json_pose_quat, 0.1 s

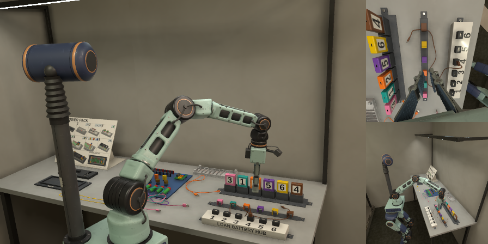R 607 -144 973, -3 7 -100, -88 -47 0, 18. Base. Camera -646 -837 1644, 73 63 -26, 64 -77 -6
{"arm": {"position": [0.607, -0.144, 0.973], "rotation": [0.021, -0.856, 0.515, 0.032], "gripper": 0.018}, "base": [0.000, 0.000, 0.000]}

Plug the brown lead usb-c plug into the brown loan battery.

{"arm": {"rotation": [0.022, -0.856, 0.515, 0.032]}, "base": [0.007, -0.030, 0.000]}
